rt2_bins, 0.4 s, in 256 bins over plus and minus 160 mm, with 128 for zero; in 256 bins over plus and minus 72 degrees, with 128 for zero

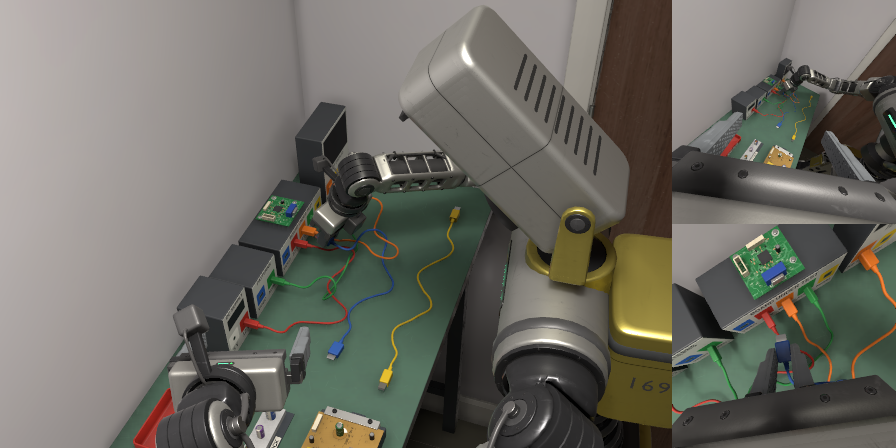R 453 -338 80, 37 -19 -91, -43 -90 1, 19. L 379 186 400, 15 -89 -43, -98 -20 8, 110. Base. Camera 102 704 1071, 23 -72 -66, -97 -26 -6

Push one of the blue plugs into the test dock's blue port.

0 153 151 113 128 128 154 255 128 128 128 128 128 128 0 128 128 128
